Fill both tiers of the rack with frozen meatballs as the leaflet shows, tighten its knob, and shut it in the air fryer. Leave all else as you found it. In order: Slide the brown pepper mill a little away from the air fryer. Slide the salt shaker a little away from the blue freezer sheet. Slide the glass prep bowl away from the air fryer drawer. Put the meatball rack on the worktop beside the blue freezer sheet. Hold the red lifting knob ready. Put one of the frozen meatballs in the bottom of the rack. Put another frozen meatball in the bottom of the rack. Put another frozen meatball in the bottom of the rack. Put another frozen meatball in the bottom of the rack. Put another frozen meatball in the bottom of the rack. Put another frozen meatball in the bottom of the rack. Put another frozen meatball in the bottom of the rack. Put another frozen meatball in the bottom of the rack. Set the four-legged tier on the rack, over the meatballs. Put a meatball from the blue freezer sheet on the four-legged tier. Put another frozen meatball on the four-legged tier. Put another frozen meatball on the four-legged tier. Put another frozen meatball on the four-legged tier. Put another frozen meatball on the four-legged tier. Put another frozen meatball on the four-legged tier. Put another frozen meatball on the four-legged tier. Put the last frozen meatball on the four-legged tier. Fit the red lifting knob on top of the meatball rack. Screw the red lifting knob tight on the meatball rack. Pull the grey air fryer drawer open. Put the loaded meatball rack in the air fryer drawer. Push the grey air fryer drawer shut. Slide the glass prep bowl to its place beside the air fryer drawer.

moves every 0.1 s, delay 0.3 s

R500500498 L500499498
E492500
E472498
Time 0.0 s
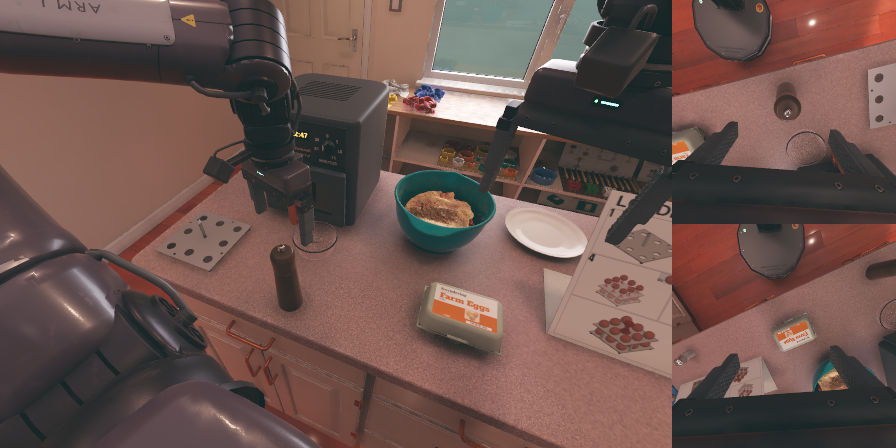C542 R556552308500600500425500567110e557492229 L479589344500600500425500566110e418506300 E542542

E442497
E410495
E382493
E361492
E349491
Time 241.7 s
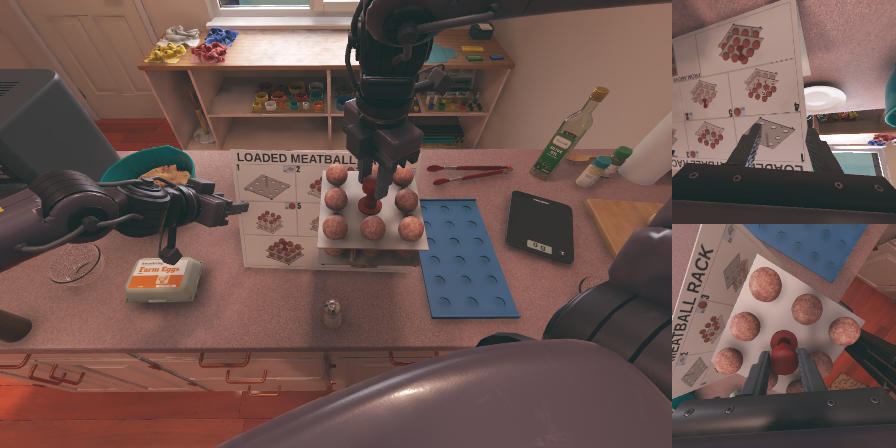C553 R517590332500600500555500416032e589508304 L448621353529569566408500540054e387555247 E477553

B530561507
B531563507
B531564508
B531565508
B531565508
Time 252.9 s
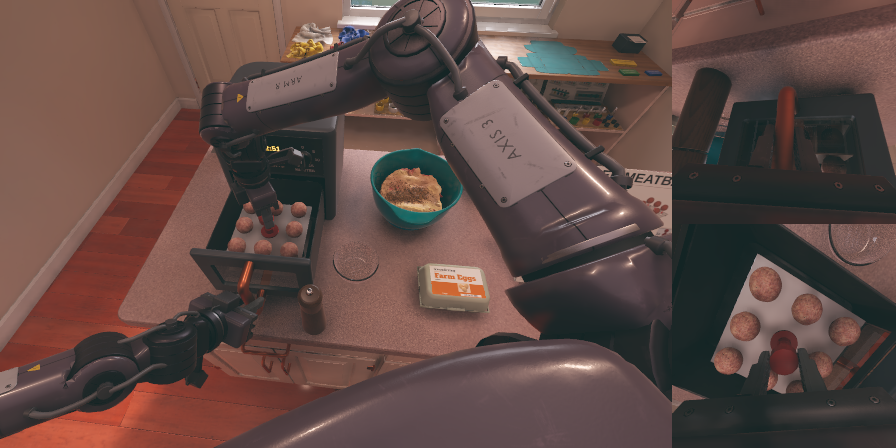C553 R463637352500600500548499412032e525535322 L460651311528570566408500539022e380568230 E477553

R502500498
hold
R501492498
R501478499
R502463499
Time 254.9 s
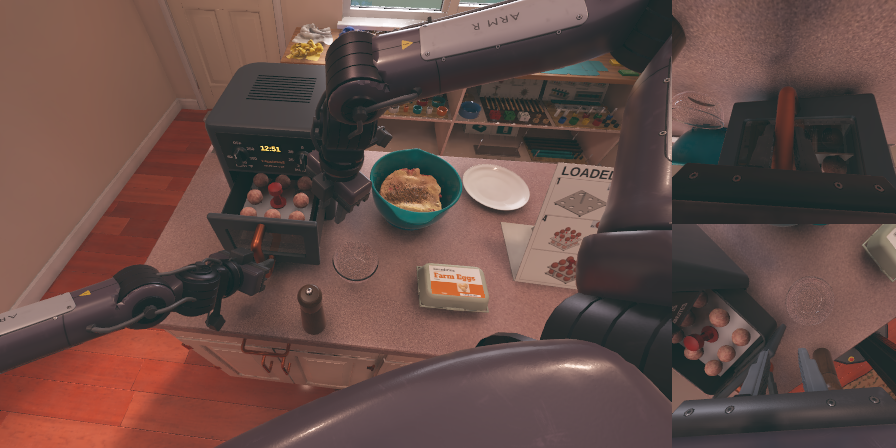C553 R502618340489599510569515429034e576521319 L462652337529570565408501540022e386569246 E477553

R528542490502495502500e530541488 L504498539
R528543491503495502500e529533483 L504498531
R526539491502495501500 L503498522
R521532491502496501500 L502498516
R513521493502497501500e512514490 L501498509
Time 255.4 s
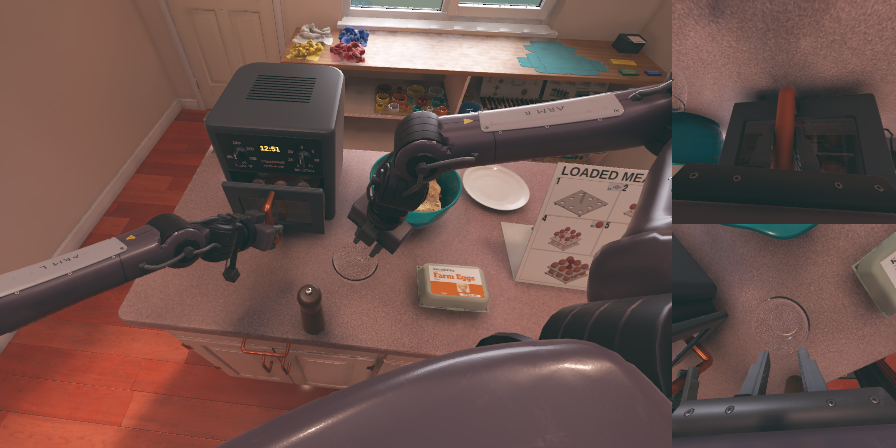C553 R519641334483598513576521438034e597543314 L464651361529570565408501540022e398571261 E477553

R506509496 L501498503
R501501498
hold
hold
hold
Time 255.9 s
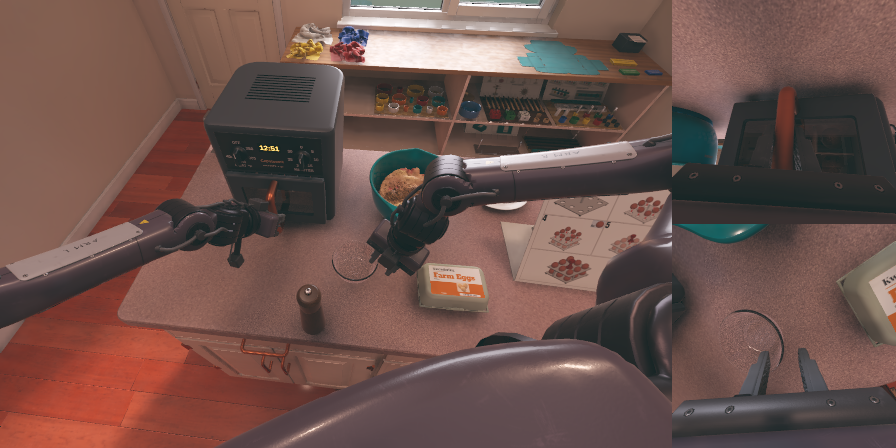C553 R528653332481597514579524443034e606552307 L465651367529570565408501540022e403571265 E477553

hold
R498499499
hold
hold
hold
L500498499502499500533
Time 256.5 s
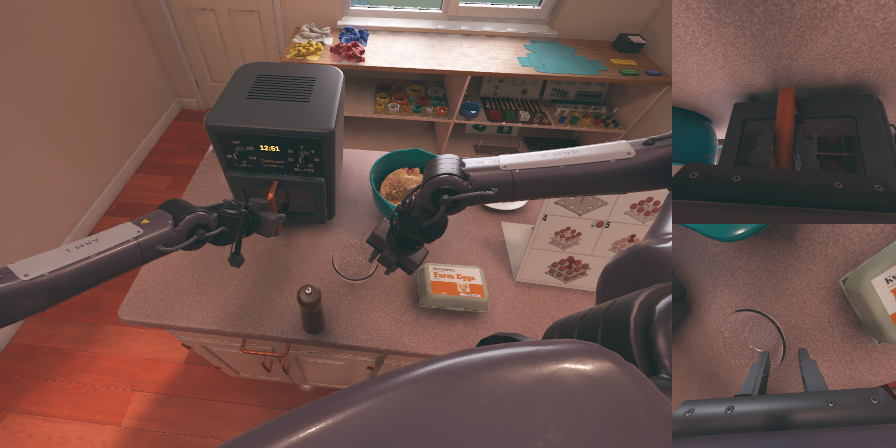C553 R527653332481597514579524443034e606552307 L465651367529570565408501540022e403571266 E477553

hold
hold
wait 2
L499500498500500500500
L497495494
L494487487e490491494
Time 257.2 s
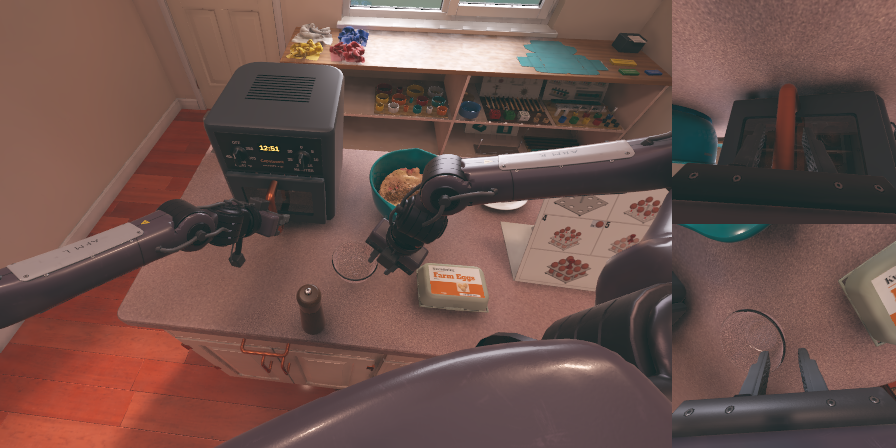C553 R527653332481597514579524443034e606552307 L465651368528569566408500539052e403572265 E477553

L491480480e484485490
L490475476
R499504499 L487474472500500500507
R497512500 L484476469
R496519501 L481480467500500500518
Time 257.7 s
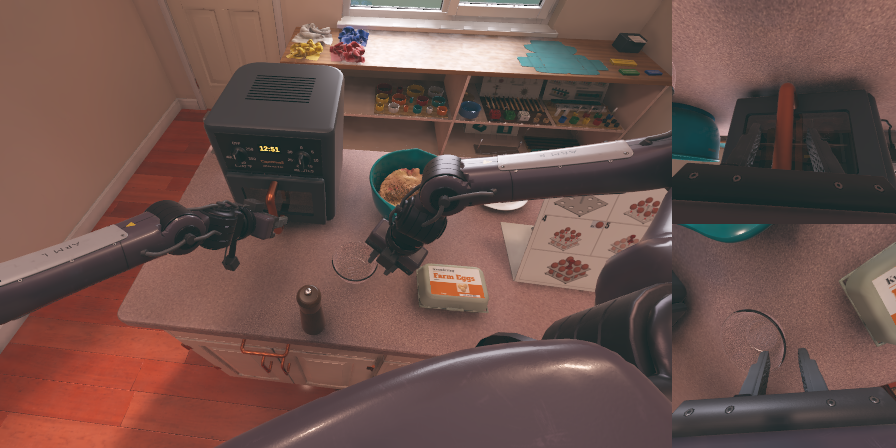C553 R527653332481597514579524443034e606552307 L463646363528569566408500539055e398568262 E477553

R495521502 L477484465
R495520501 L478488466500500500507e480488469
R496518501500500500500 L482490471e485491473
R498513501 L489493481e491496482
L496497491
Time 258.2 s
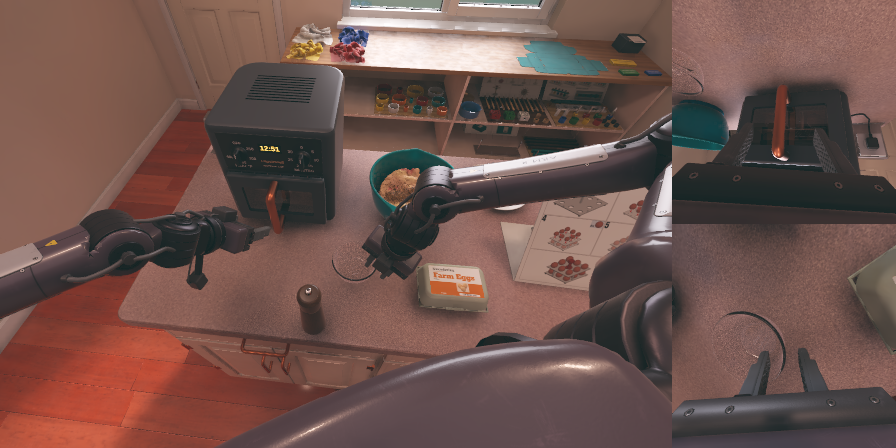C553 R526661333481597514579524443034e602554311 L454634346528569566408500539073e385562247 E477553

hold
hold
R500500499500500500466 L500500499
hold
hold
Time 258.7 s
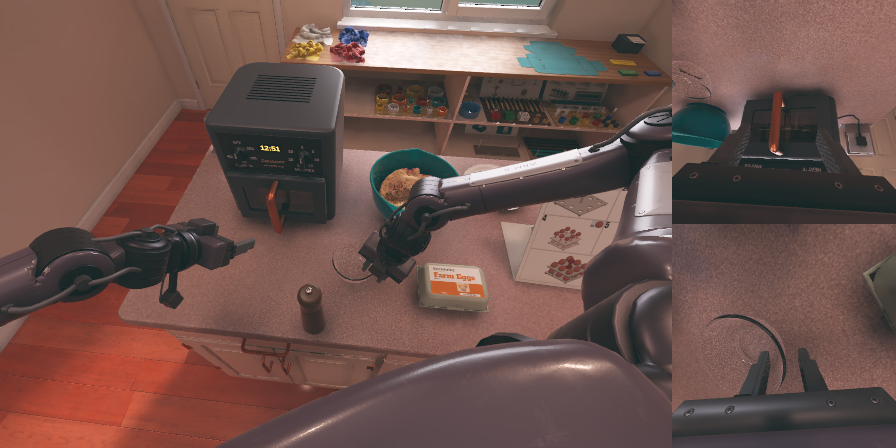C553 R525667334481597514579524443034e599556314 L449631338528569566408500539080e380559238 E477553

hold
hold
hold
R496497500
R490493503
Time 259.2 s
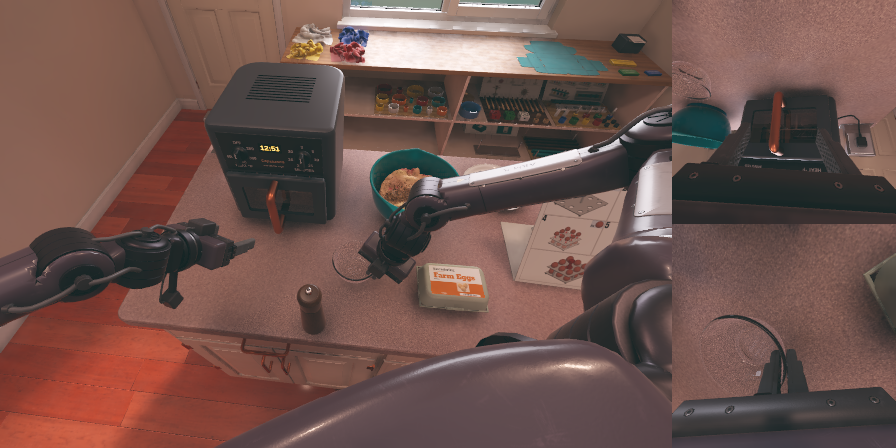C553 R524667334481597514579524443004e599556313 L449632338528569566408500539080e380559238 E477553

R480492507
R471495510
R465498513
R464499513
R465498513
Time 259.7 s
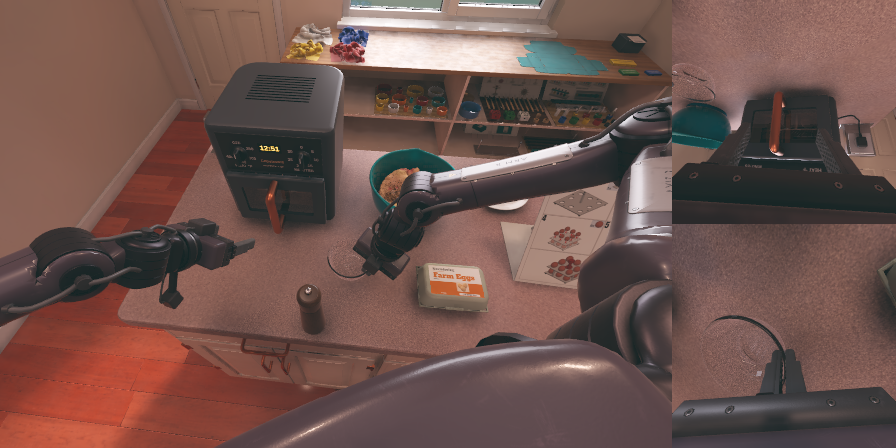C553 R520665336481597514579523443004e595556316 L448632338528570566408500539080e380559238 E477553

R466497513
R470500511e468503511
R477504508e473503508
R486505504501500501528e482504504
R495502501
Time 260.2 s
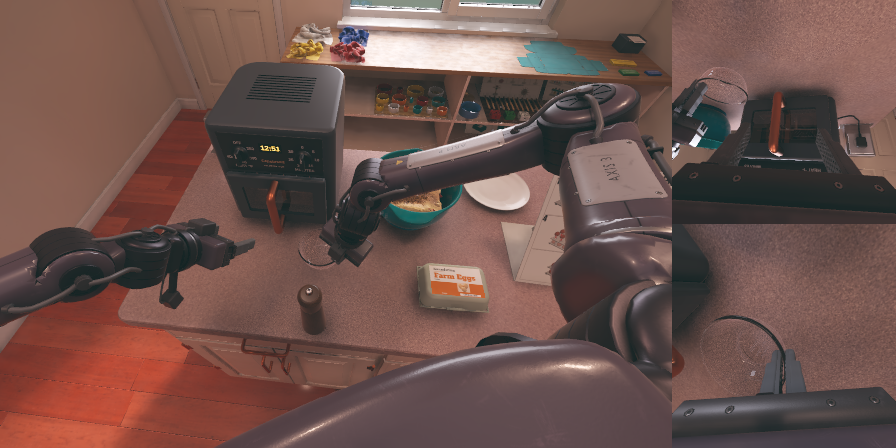C553 R501665343481597514579523443004e578558325 L449632338528570566408500539080e380559238 E477553

L501499499
R502499499500500500500
hold
hold
R501493498
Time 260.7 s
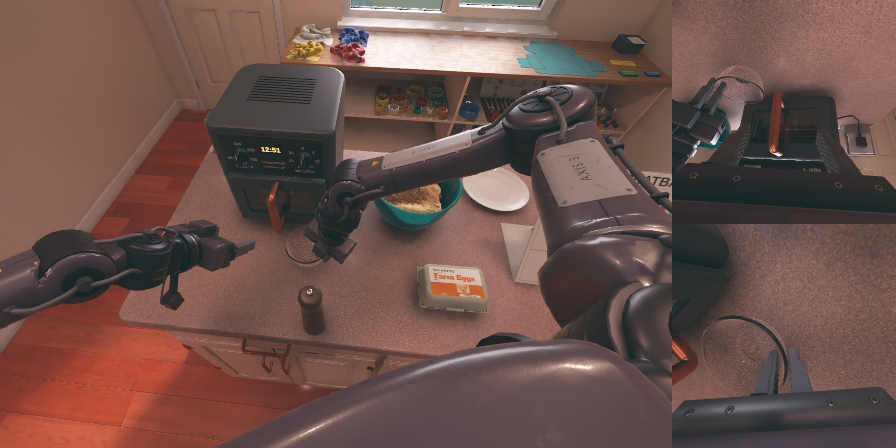C553 R494667346481597514579524443019e571559327 L449633338528570566408500539080e381559238 E477553

R504480496
R508467494500500500504
R512458492
R516454490500500500513
R520454489e525477489
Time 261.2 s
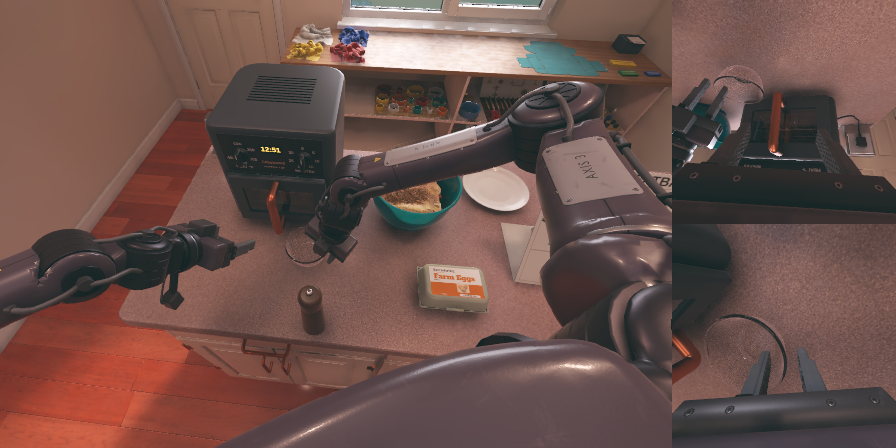C553 R495663346481597514579524443032e573558327 L449632338528570566408500539080e381559238 E477553

R522454490500500500509
R522455490
R520459490500500499506
R517466491
R511477494
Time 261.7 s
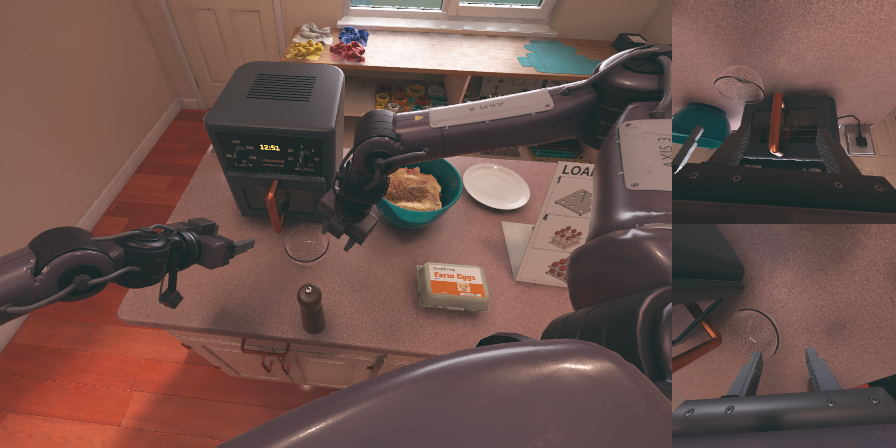C553 R504638341480597514579525443054e587545321 L449631338528569566408500539080e380558238 E477553

R504490497499500500500
hold
hold
hold
hold
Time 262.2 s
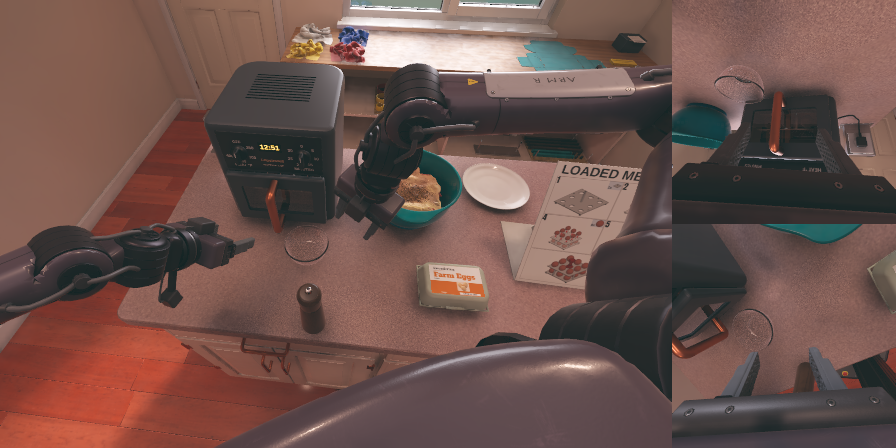C553 R511623338481597514579524443060e595541315 L448631338528569566408500539080e380558238 E477553

hold
R501499498 L499499497
R500499498
hold
L500499499
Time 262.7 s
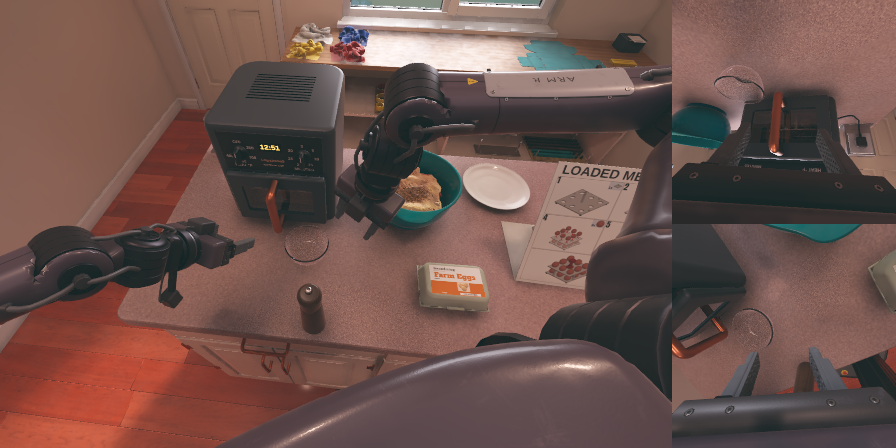C553 R511623338481597514579524443060e596541315 L449631338528570566408500539080e380558238 E477553

hold
hold
hold
hold
hold
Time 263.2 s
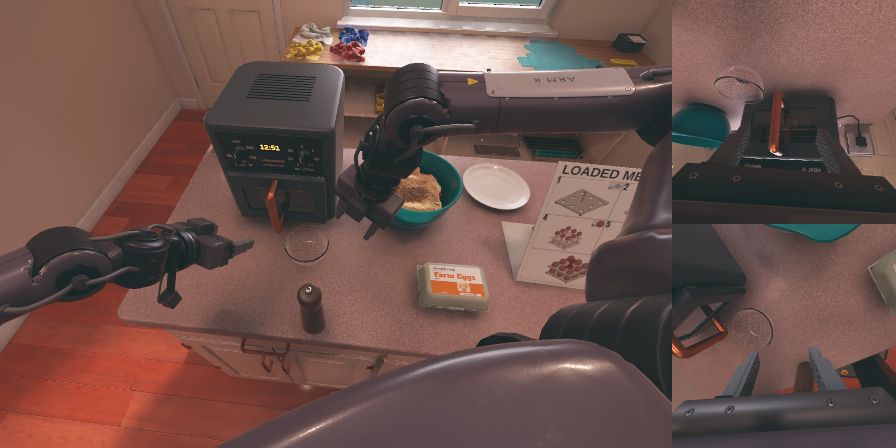C553 R511623338481597514579524443060e596541315 L448631338528570566408500539080e380558238 E477553

hold
hold
hold
hold
hold
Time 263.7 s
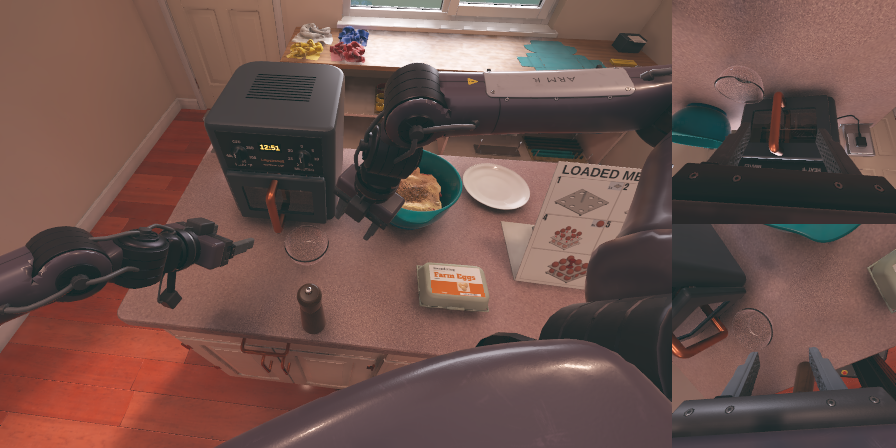C553 R511623338481597514579524443060e596541315 L448631338528570566408500539080e380558238 E477553

done
